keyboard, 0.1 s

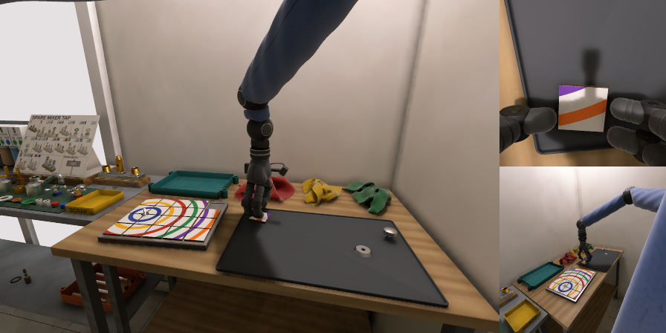R 29 356 676, 1 100 0, -39 0 -92, 50, tips 0 -37 161, 15 36 162, -15 36 162. Base. Camera 390, 0 29 96, 100 1 0

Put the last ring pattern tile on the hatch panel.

> f5 w1 x1
